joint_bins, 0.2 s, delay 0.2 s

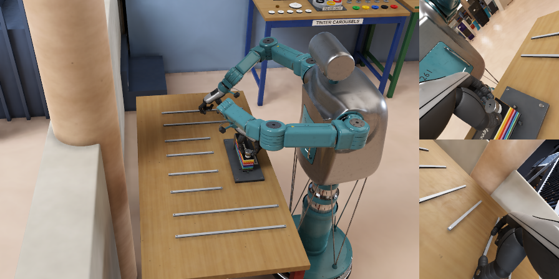R joints 89 71 -93 116 52 -58 58, 509 -322 86, 0 0 -100, 100 0 0, 32, tips 15 14 109, 16 79 110, 6 43 74. L joints 98 0 -99 70 121 -107 -130, 401 16 109, 0 0 -100, 92 -38 0, 32, tips 16 -24 124, 21 -71 125, 4 -71 125. Torso joints 298. Base. Camera 819 1476 1333, -13 -78 -61, -99 15 2

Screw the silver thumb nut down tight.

128 128 128 128 128 128 128 86 128 128 128 128 128 128 128 128 128 126 156 132 157 129 173 196 85 128 128 128 128 128 128 128 128 128 128 128 128 128
